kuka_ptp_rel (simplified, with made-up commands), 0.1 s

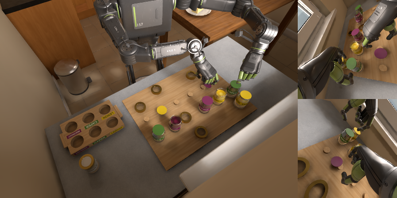R joints 80 -10 -87 76 51 -68 52, 460 228 919, 0 0 -100, 78 63 0, 37, tips 15 11 113, 15 83 114, 7 44 74, -10 40 66, -21 39 59. L joints 72 69 -63 88 99 -66 -25, 524 365 977, 0 -1 -100, -76 65 -1, 37, tips 15 -11 114, 15 -83 115, 6 -43 74, -10 -40 66, -22 -39 60. Torso joints 399. Base. Camera 979 -170 1650, -55 9 -83, 22 97 -4

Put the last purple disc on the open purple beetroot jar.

R: GRIP(37.6)
L: GRIP(37.5)
